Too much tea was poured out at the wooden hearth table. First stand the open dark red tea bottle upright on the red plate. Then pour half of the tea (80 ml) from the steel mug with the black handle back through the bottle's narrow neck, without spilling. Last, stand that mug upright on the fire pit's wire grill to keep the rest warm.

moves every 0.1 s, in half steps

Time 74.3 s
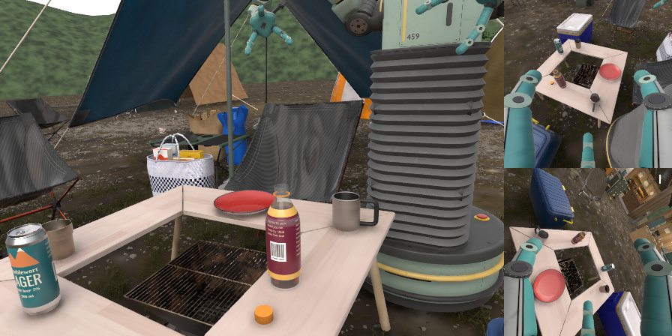C515 R515469551503545411406471482142t500418647i571541647m429541647e532396555 L608475460417555509485462591142t500582647i571459647m429459647e709483430

R502498501 L502498501
R490498499505498504500
R470498496513494513500
R437498489525490523500
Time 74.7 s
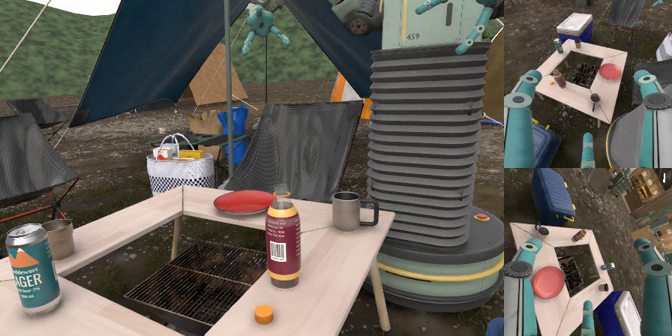C515 R513469551503547412407469480142t500418647i571541647m429541647e532397554 L608475460417555509485462591142t500582647i571459647m429459647e709483430

R406498481537484536500
R380498475548480545500
R364498472554476551500
R359498468558476556500
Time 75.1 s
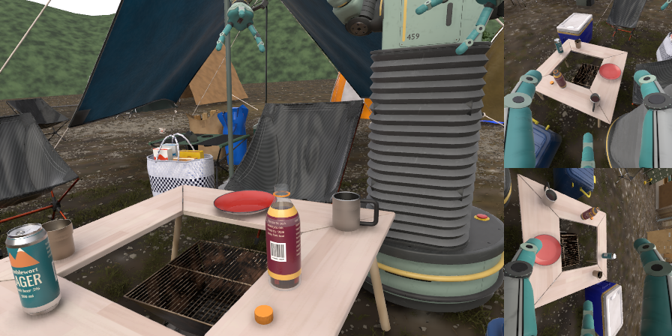C515 R491470548498571430421455457142t500418647i571541647m429541647e532405537 L608475460417555509485462591142t500582647i571459647m429459647e709483430

R362498463559476557500
R374496452559478560500
R389494439559478560500
R400492429558480562500
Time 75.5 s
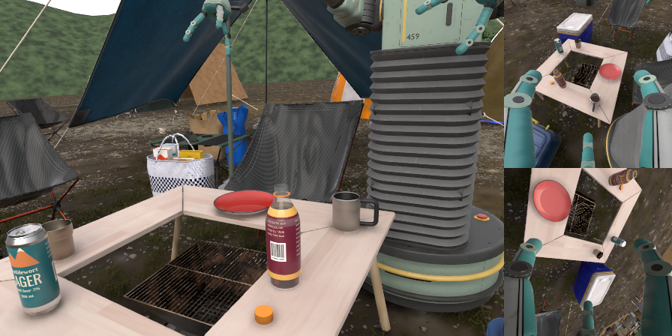C515 R469470540479587457445452431142t500418647i571541647m429541647e531425520 L608475460417555509484462591142t500582647i571459647m429459647e709483430

R405492426560480563500
R415494421560480563500e519664440
R427494416558480564500
R441494409555480565500
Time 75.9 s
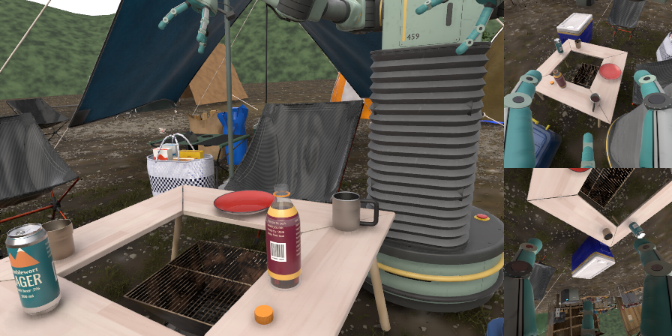C515 R454470528451585483470465411142t500418647i571541647m429541647e534452509 L608475460417555509484462591142t500582647i571459647m429459647e709483430

R448496407555480565500
R456500406555480565500
R463508407555480565500
R473516407554480566500
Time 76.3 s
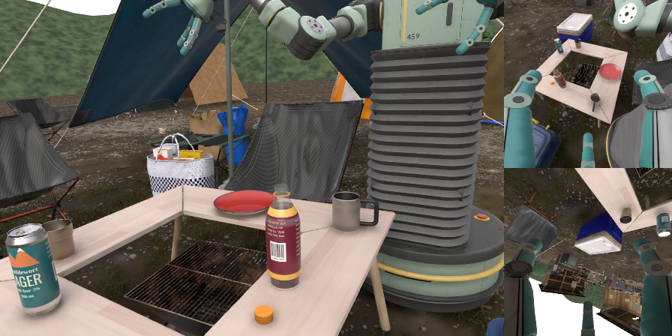C515 R446470514427568500488487402142t500418647i571541647m429541647e540477506 L609475460417555509485462591142t500582647i571459647m429459647e709483430

R481522411554480566500
R488530417554478566500
R497538422555476565500
R509544427554474563500
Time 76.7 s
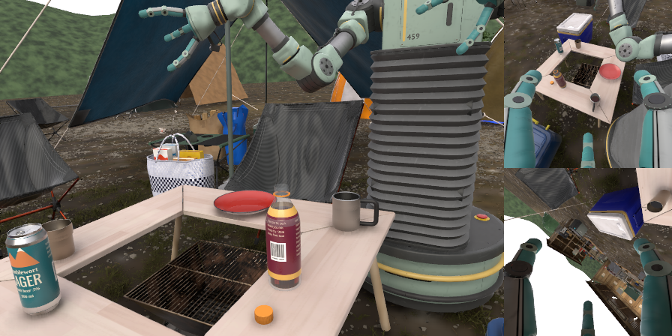C515 R442475498405530506500521402142t500418647i571541647m429541647e547500512 L609475460417555509485462591142t500582647i571459647m429459647e709483430

R521546429554472563500
R535542427554470563500
R546536424555466562500
R555526418555464559500
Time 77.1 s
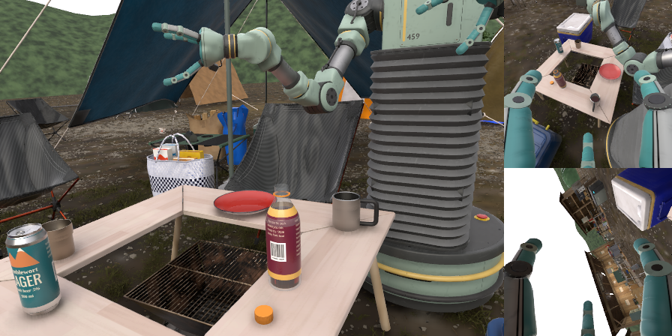C515 R448481484400494492504552415142t500418647i571541647m429541647e553519525 L609475460417555509485462591142t500582647i571459647m429459647e709483430

R562518414553462558500
R568510413555462556500
R570508413555462556500
R571510418556462555500
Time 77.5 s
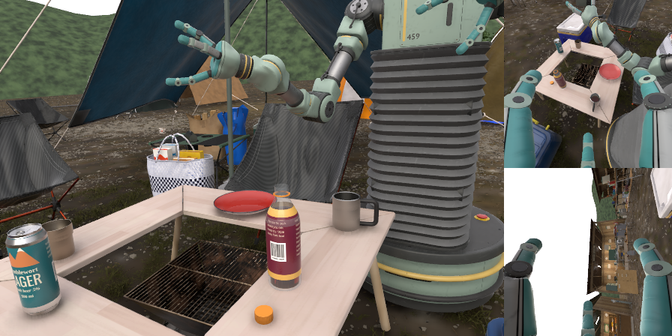C515 R459483468411470465498577436142t500418647i571541647m429541647e553527538 L609475460417555509485462591142t500582647i571459647m429459647e709483430

R571516421556462555500
R570522428559462554500
R569530433559462554500
R567538441560462553500
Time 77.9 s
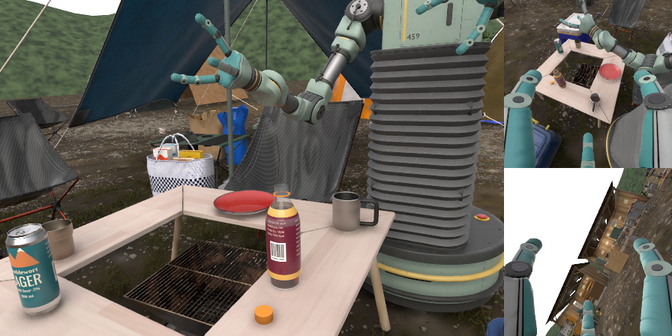C515 R472487455433462436482592464142t500418647i571541647m429541647e548529549 L609475460417555509485462591142t500582647i571459647m429459647e709483430

R565546447560464553500
R562548458560468550500e452476551
R556548464555472546500e435460555
R553546471554474545500e406428565
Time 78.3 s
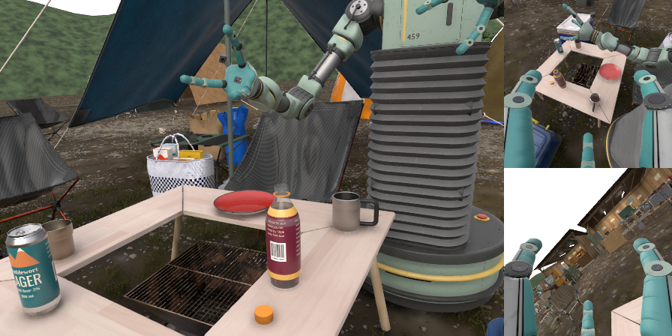C515 R481495447455470416463592488142t500418647i571541647m429541647e541525558 L609475460417555509485462591142t500582647i571459647m429459647e709483430

R553548474554476545500
R552552476555476546500
R551554480554478545500
R548554480553478542500
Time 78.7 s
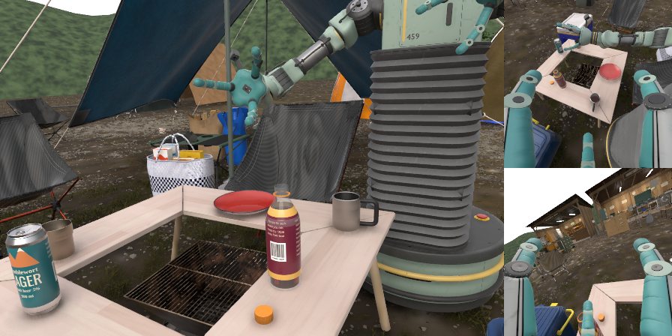C515 R491505442473489404440579508142t500418647i571541647m429541647e524508566 L608475460417555509485462591142t500582647i571459647m429459647e709483430

R545550483552480541500
R543548486550482540500
R540550489549484541500
R540550489549486541500
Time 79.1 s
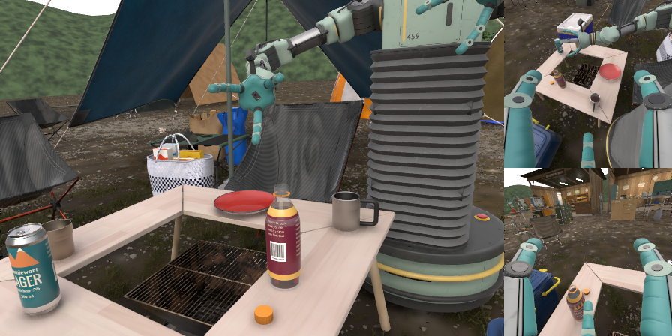C515 R499515438484515402419555522142t500418647i571541647m429541647e513487564 L608475460417555509485462591142t500582647i571459647m429459647e709483430

R543552489550486540500
R543552489552486541500
R547556487555484543500
R548556486557482547500
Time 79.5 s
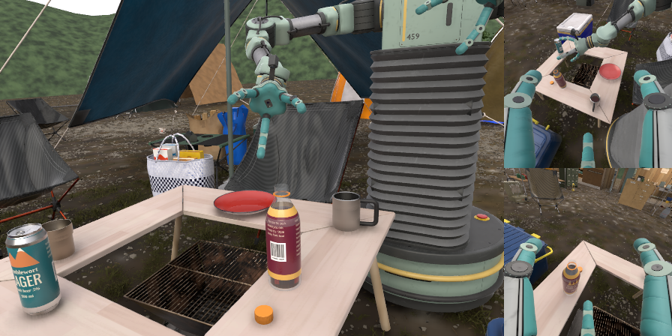C515 R506524436485536408409531527142t500418647i571541647m429541647e511468552 L608475460417555509485462591142t500582647i571459647m429459647e709483430

R543552489552484544500e539380369 Le500504500
R533542491544488537500e552392372
R518524497529494524500e546426405
Re529460446
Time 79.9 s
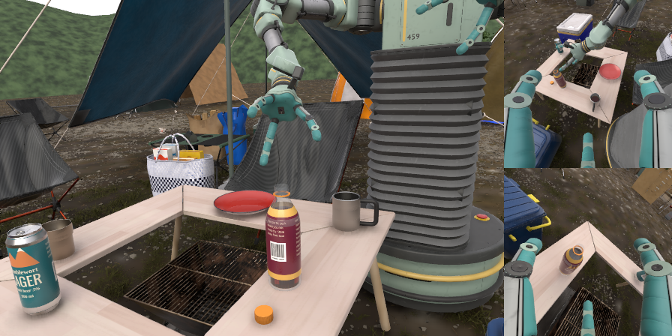C515 R512532434481556419403501523142t500418647i571541647m429541647e517450532 L609475460417555509485462591142t500582647i571459647m429459647e709483430

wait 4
R502498501
hold
R503496503
hold
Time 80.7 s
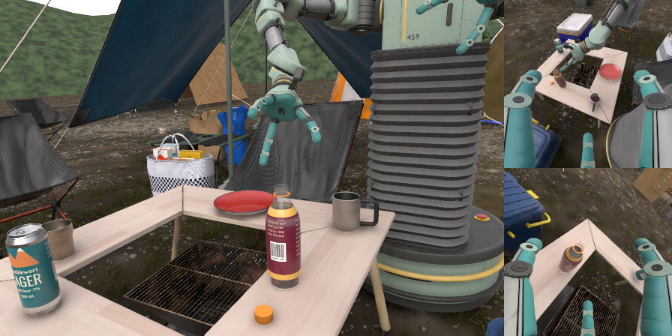C515 R512533434481557420403500523142t500418647i571541647m429541647e518448530 L609475460417555509485462591142t500582647i571459647m429459647e709483430

hold
hold
R496496502500490500500
R490496499500482500500
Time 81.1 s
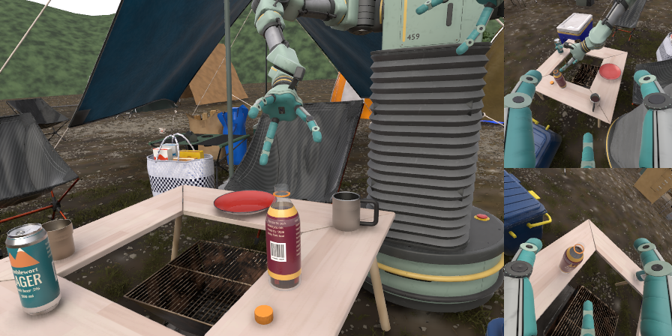C515 R512533434482557420402500522142t500418647i571541647m429541647e518448530 L609475460417555509485462591142t500582647i571459647m429459647e709483430

R482496500500472500500
R477496499500468500500
R474498499500464500500
R474496499500464500500
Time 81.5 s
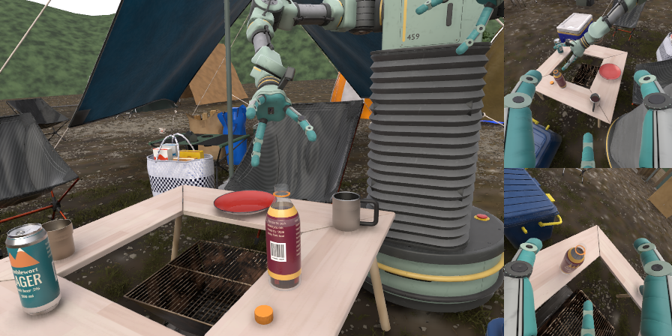C515 R509532434496557418400500505142t500418647i571541647m429541647e514455538 L609475460417555509485462591142t500582647i571459647m429459647e709483430

R477498499500468500500e489586541
R480496502500474500500e496580530
R486498504
R493498505499492502500
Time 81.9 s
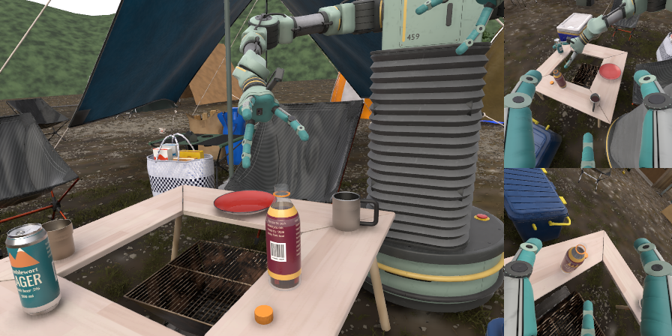C515 R506533434510558419401500488142t500418647i571541647m429541647e513467544 L608475460417555509485462591142t500582647i571459647m429459647e709483430

hold
hold
R502496501500500500500
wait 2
R504496501
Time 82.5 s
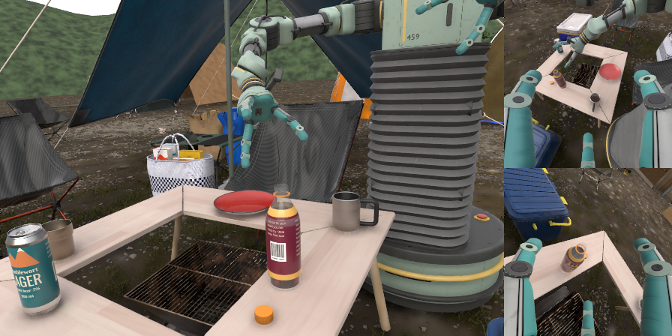C515 R506533434511557419401500487142t500418647i571541647m429541647e513468545 L608475460417555509485462591142t500582647i571459647m429459647e709483430

Re503512500
Re503524505
Re504534508
Re504540508
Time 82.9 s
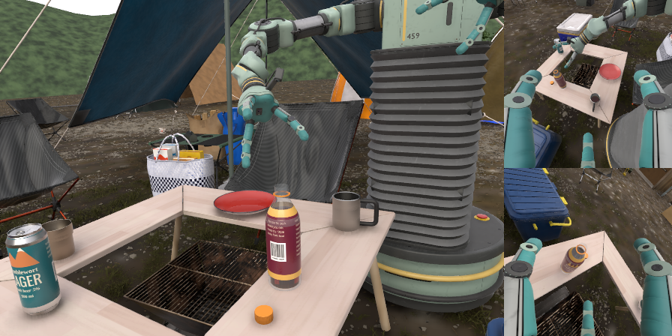C515 R506533434511557419401500487142t500418647i571541647m429541647e513471546 L608475460417555509485462591142t500582647i571459647m429459647e709483430

Re505542509
Re506544508
Re508544506
Re510550506
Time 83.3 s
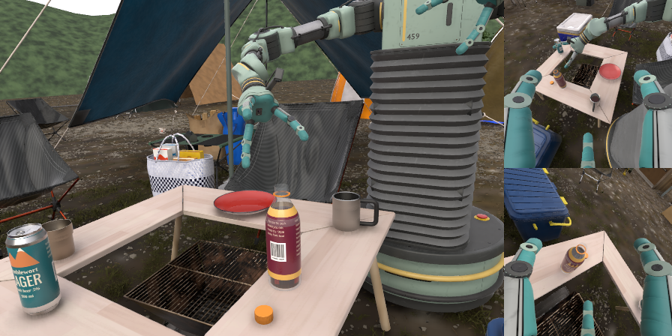C515 R506533434511557419401500487142t500418647i571541647m429541647e513477548 L608475460417555509485462591142t500582647i571459647m429459647e709483430

R502496501e513552506
Re516556503
Re518556500
Re521556500
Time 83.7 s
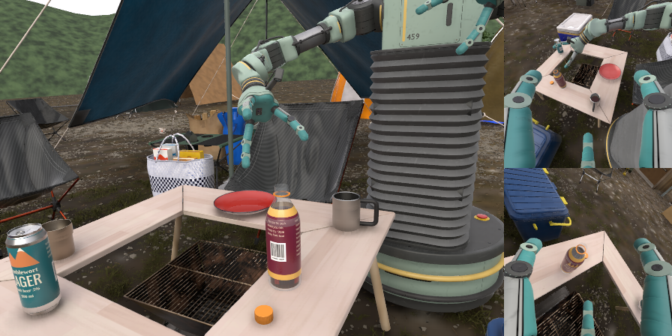C515 R506533434511557419401500487142t500418647i571541647m429541647e515486549 L608475460417555509485462591142t500582647i571459647m429459647e709483430

Re524556496
R502496501e526556493
Re529556490
Re532556487
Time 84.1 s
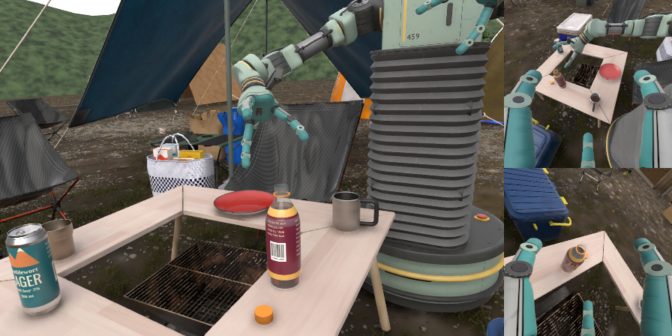C515 R506533434511557419401500487142t500418647i571541647m429541647e519495549 L608475460417555509485462591142t500582647i571459647m429459647e709483430

Re535556483
Re538554480
Re542552475
Re544550472
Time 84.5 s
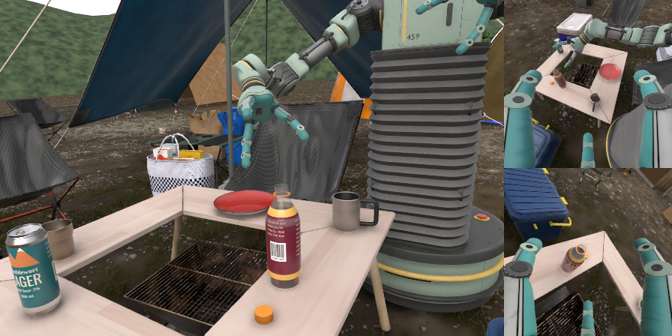C515 R506533434511557419401500487142t500418647i571541647m429541647e525504547 L608475460417555509485462591142t500582647i571459647m429459647e709483430

Re548548467
Re541538469
hold
hold
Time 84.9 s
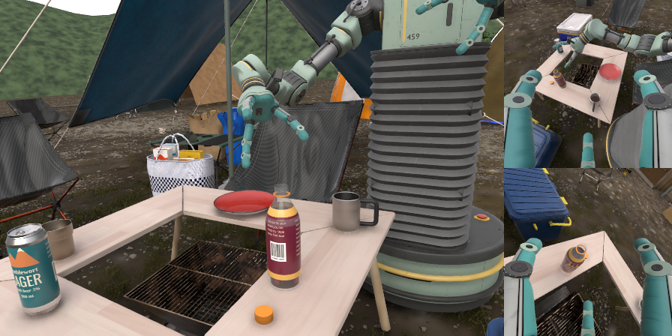C515 R506533434511557419401500487142t500418647i571541647m429541647e532511543 L609475460417555509485462591142t500582647i571459647m429459647e709483430

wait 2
R502498501 L502498501
R502506501e502508494 L502506501e500510500
R502520501e502522494 L502522501e500526500
R502538501e502540494 L502540501e502544501
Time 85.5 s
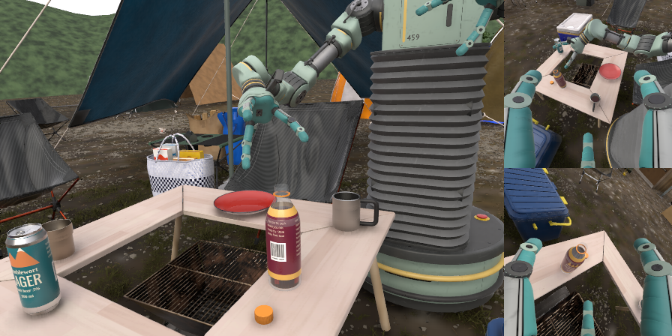C515 R506534434511557419401500487142t500418647i571541647m429541647e532513543 L609476460417555509485462591142t500582647i571459647m429459647e709484430

R499554502e502552494 L502556501e503556503
R499562502e504558495 L502564501e503564503
R502562501e503558497 L500562503e503564503
R502556501e503556497 L500556503e500560503
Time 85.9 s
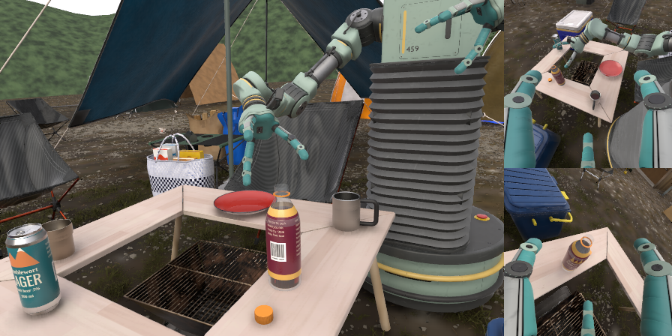C515 R506545434511557419401500487142t500418647i571541647m429541647e533522543 L609487460417555509485462591142t500582647i571459647m429459647e710494431

R502550501e501552496 L500550503e499556502
R500548503e501550496 L502548501e500554500
R502546501e501550496 L502546501e500552500
R502546501e501550496 L502546501e500552500
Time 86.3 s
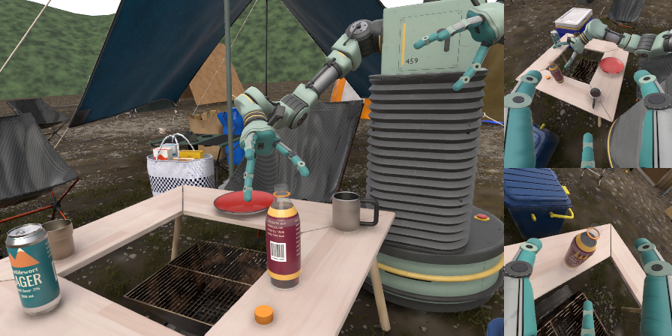C515 R506554434511557419401500487142t500418647i571541647m429541647e533531543 L609496460417555509485462591142t500582647i571459647m429459647e710503431

R502544501e499548494 L502546501e498550499
R502544501e498548496 L502546501e498550499
R502540501e498548496 L502542501e497548497
R500532500e498544496 L502534501e495542496
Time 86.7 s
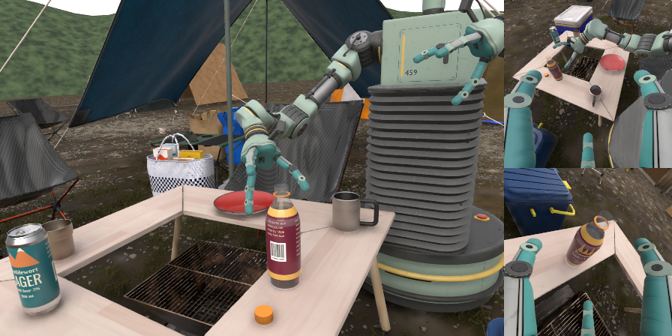C515 R506562434511557419401500487142t500418647i571541647m429541647e533540543 L609504460417555509485462591142t500582647i571459647m429459647e710512431

R500518500
L499506502
hold
hold
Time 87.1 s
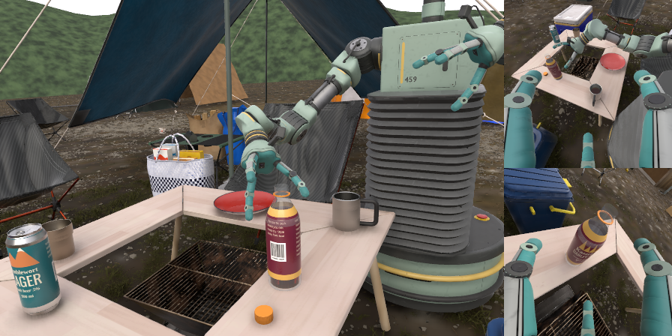C515 R506564434510557419401500487142t500418647i571541647m429541647e532543543 L608507460417555509485462591142t500582647i571459647m429459647e709515430

L502500501
hold
hold
R503508484500504500500t500505500i496498500m504498500
R505520463500508500500
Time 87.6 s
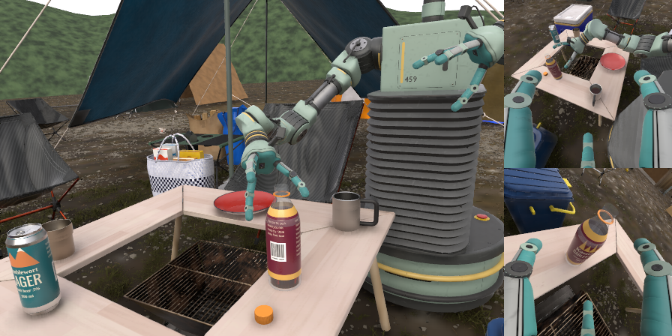C515 R506565433510557419401500488142t500419647i570540647m430540647e533543542 L609507460417555509485462591142t500582647i571459647m429459647e709515430

R505532441500512500500i496498500m504498500
R505538431500514500500t500503500i497498500m503498500
R506540427499516502500t500503500i496498500m504498500
R508538428500516503500t500503500
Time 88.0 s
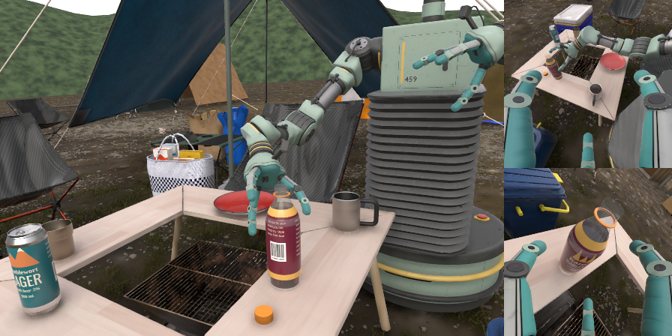C515 R506571422504557418400501495134t500425647i565537647m435537647e538543532 L609507460417555509485462591142t500582647i571459647m429459647e709515430

R507534438500514503500t500503500i497498500m503498500
R504526451502512501500t500503500i497498500m503498500
R503514471500508500500t500503500i497498500m503498500
R502506488t500503500i497498500m503498500
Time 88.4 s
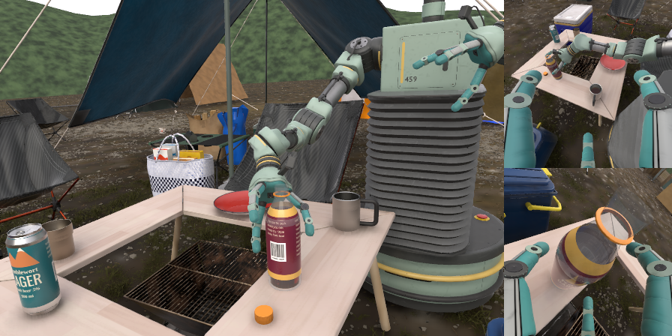C515 R507577413498558418400500502125t500429647i561535647m439535647e543540522 L609507460417555509485462591142t500582647i571459647m429459647e709515430

Rt500503500i497498500m503498500
Rt500503500i497498500m503498500
Rt500503500i497498500m503498500
Rt500503500i497498500m503498500
Rt500503500i497498500m503498500
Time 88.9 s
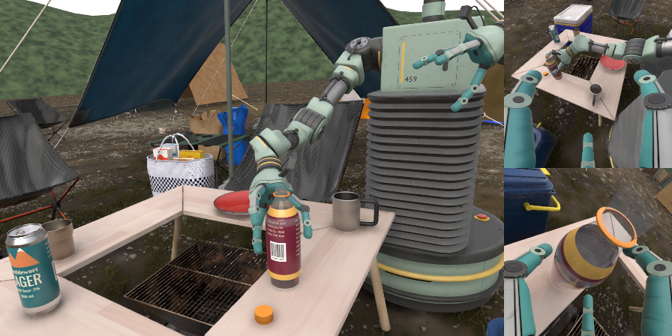C515 R507577412498558418400500503114t500434647i556532647m444532647e543540522 L609507460417555509485462591142t500582647i571459647m429459647e709515430

Rt500503500i497498500m503498500
R500494503t500503500i497498500m503498500
Rt500503500i497498500m504498500
Rt500503500i496498500
Rt500503500m504498500
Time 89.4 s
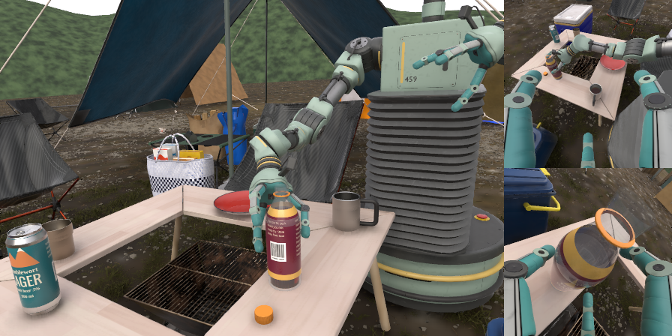C515 R507577413498558418400500503106t500438647i553530647m448530647e543540522 L609507460417555509485462591142t500582647i571459647m429459647e709515430

Rt500503500i496498500m504498500
Rt500503500i496498500m504498500
Rt500504500i496498500m504498500
Rt500504500i496498500m504498500
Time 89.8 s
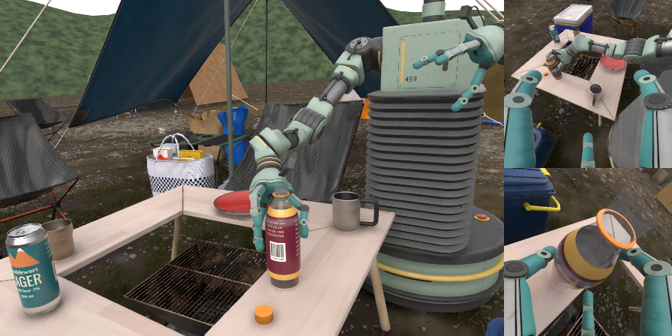C515 R507577413498558418400500503097t500441647i548528647m452528647e543540522 L609507460417555509485462591142t500582647i571459647m429459647e709515430

Rt500499500i496498500m504498500
Ri496498500m504498500
Ri496498500m504497500
Ri496497500m504497500
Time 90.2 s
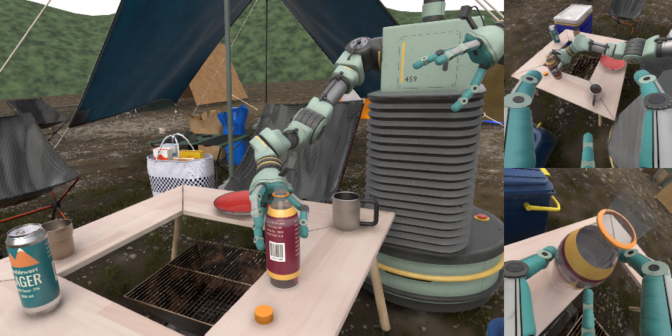C515 R507577413498558418400500503091t500441647i544526647m456526647e543540522 L609507460417555509485462591142t500582647i571459647m429459647e709515430

Ri496497500m504497500
Ri496497500m504498500
Ri496498500m504498500
Ri495498500m504498500
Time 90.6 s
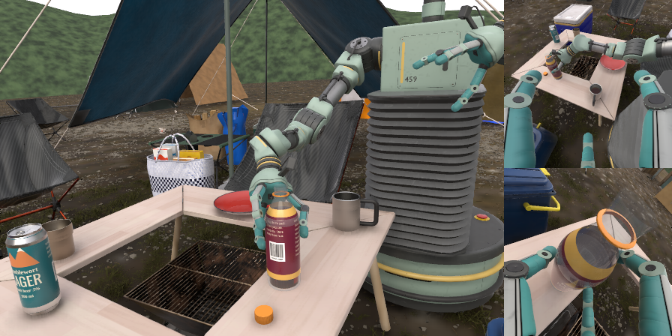C515 R507577413498558418400500503084t500440647i539522647m461522647e543540522 L609507460417555509485462591142t500582647i571459647m429459647e709515430

Ri495498500m505497500
Ri495497500m505497500
Ri495497500m505497500
Ri495497500m505497500
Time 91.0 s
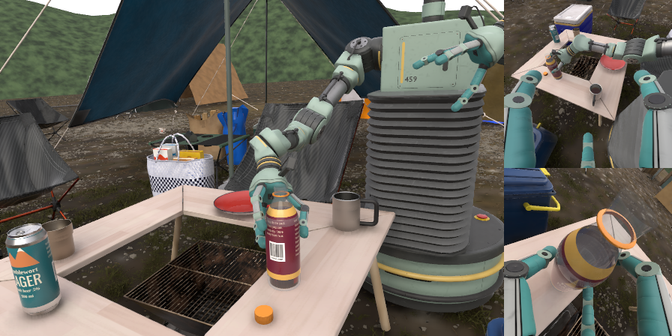C515 R507577413498558418400500503076t500440647i534520647m466519647e543540522 L609507460417555509485462591142t500582647i571459647m429459647e709515430

Ri495497500m505497500
Ri495497500m505497500
Ri498499500m505497500
Rt500505500i498499499m502499499
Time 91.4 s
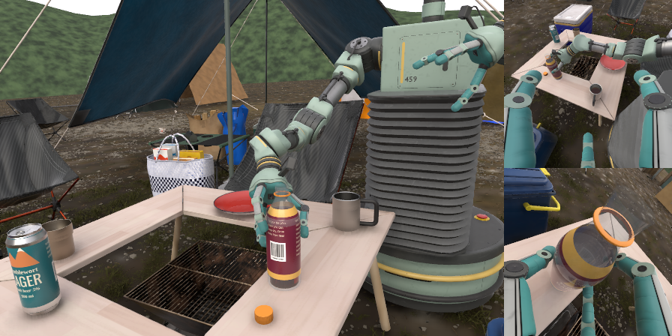C515 R507577413498558418400500503070t500440647i530517647m471517647e543540522 L609507460417555509485462591142t500582647i571459647m429459647e709515430

Rt500511500i492495497m507496497
Rt500517499i486491494m513492494
Rt500518499i484489494m516489494
Rm513489495
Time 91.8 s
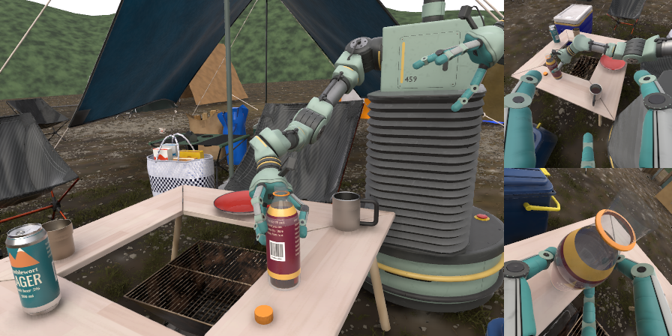C515 R507577413498558418400500503061t500443647i525517645m476517645e543540522 L609507460417555509485462591142t500582647i571459647m429459647e709515430

R500484503i489489495m510489496
R500466503i492489496m507489496
R498442512500502500500
R495422527500504500500i495489497m505490497
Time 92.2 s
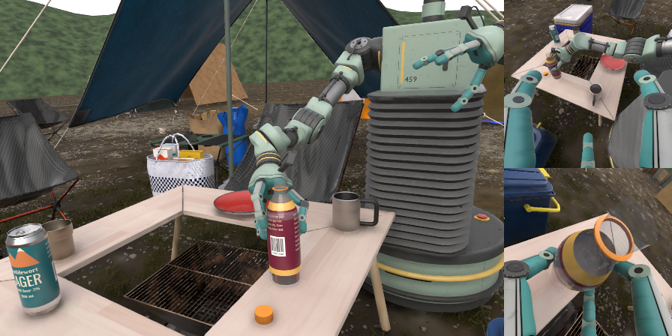C515 R507573413497558418400500503056t500443647i521516645m479515645e542540523 L609507460417555509485462591142t500582647i571459647m429459647e709515430

R491428558500508500500
R485452592500512500500t500516499i497489497m505490497
R481478617501516498500
R476492629501518498500
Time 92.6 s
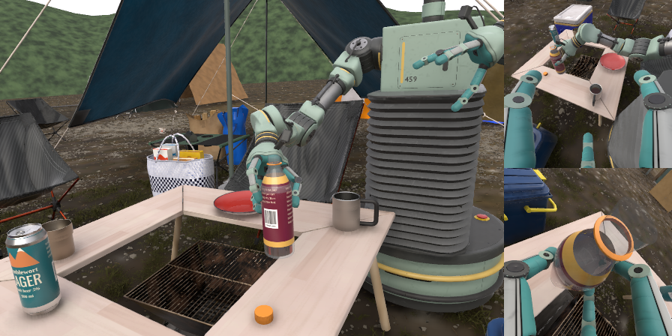C515 R504564426492558419400500510056t500443647i521515645m479514645e537545536 L609507460417555509485462591142t500582647i571459647m429459647e709515430

R476494629501518498500i497489497m504490497
R477496630501518498500
R477494630501518498500
R477494630501518498500i498489497m502490497
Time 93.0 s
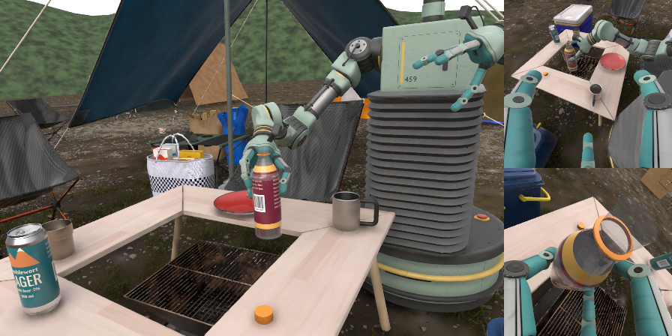C515 R500564445485559421402500519056t500443647i521515645m479514645e534550557 L609507460417555509485462591142t500582647i571459647m429459647e709515430

R476494629501518498500
R476496629503518500500
R476496629503518500500t500516499i499488498
R476496629503518500500
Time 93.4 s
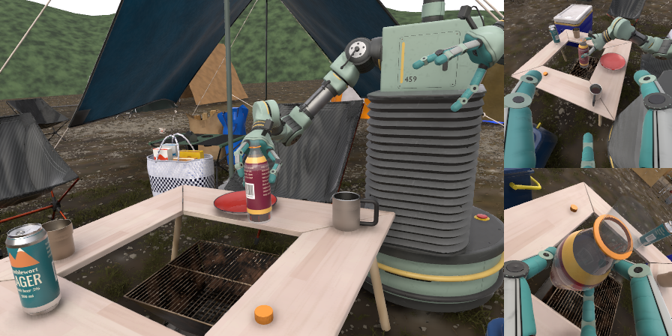C515 R495564470475560424405500531056t500443646i521514645m479514645e532551577 L608507460417555509485462591142t500582647i571459647m429459647e709515430

R476496629501518498500m501490498
R477494627501518498500
R477494627501518498500e518482609
R477494627502518501500e524480606
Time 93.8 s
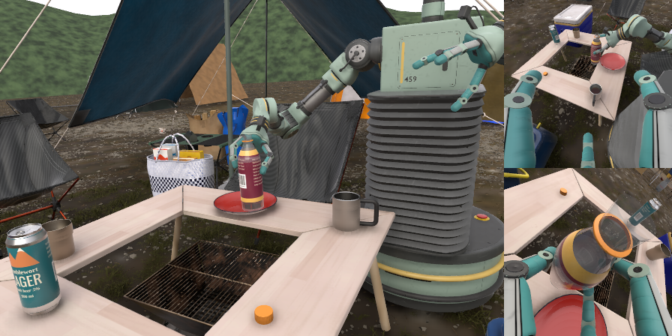C515 R491563492468561427409501541056t500443646i522514645m479513645e534548597 L608507460417555509485462591142t500582647i571459647m429459647e709515430

R476496629503520500500e531480604
R476496629503520500500
R477494627503518500500
R478496623503518500500
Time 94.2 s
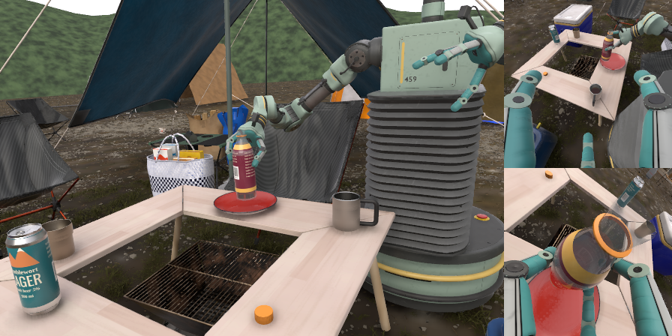C515 R486563514460562432414500551056t500442646i522514645m479513645e540544615 L608507460417555509485462591142t500582647i571459647m429459647e709515430

R481504604502516501500
R486520579502512501500
R491536548500508500500
R497544526
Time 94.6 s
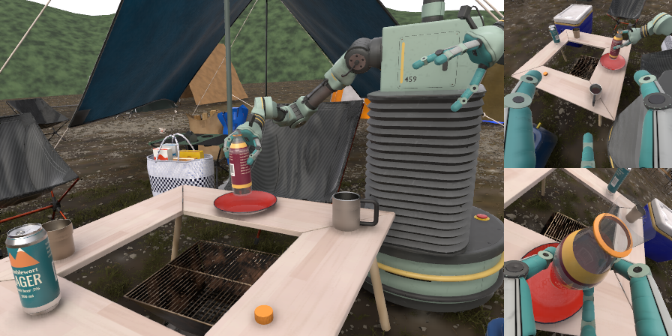C515 R483566529455562436418500557056t500442646i522514645m479513645e547544625 L608507460417555509485462591142t500582647i571459647m429459647e709515430

R499536510
Rm500490498
hold
hold
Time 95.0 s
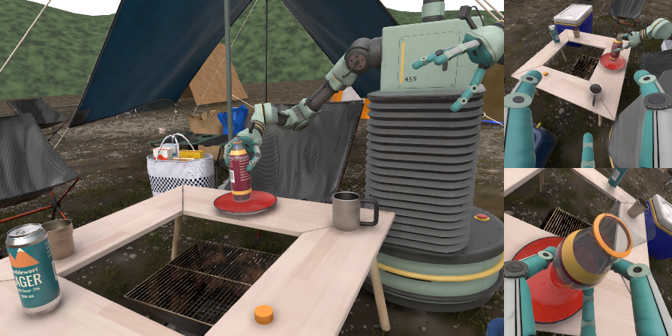C515 R483571530455562436418500558056t500442646i522514645m478513645e550546624 L608507460417555509485462591142t500582647i571459647m429459647e709515430

hold
hold
hold
R501496498
